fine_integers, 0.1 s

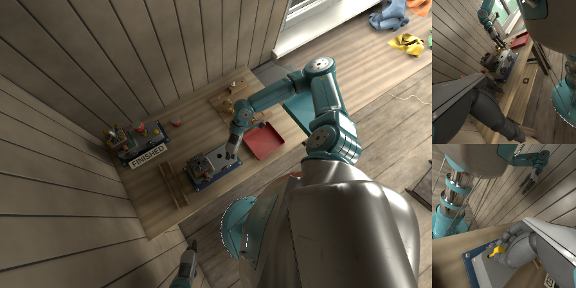R 292 -256 132, -2 0 -100, 9 100 0, 12, tips 16 32 124, 25 59 125, 7 60 125. L 280 183 173, 0 0 -100, -34 94 0, 64, tips 15 7 124, 15 -100 125, 7 -44 75. Base. Camera 234 21 993, 16 -31 -94, -92 -38 -3
29232,-25631,13228,-1370,-31149,-36,1221,1587,3243,12369,2453,5887,12539,653,6042,12498,28028,18265,17315,5481,-30926,-2,6422,1536,729,12423,1480,-10030,12493,663,-4356,7454,0,0,0

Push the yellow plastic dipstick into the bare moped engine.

29244,-25627,12693,-1359,-31156,-33,48,1772,5236,11647,2207,4803,12141,590,5010,12001,28020,18266,17317,5482,-30926,-1,6462,1544,715,12428,1478,-10103,12465,665,-4357,7466,0,-3,-3
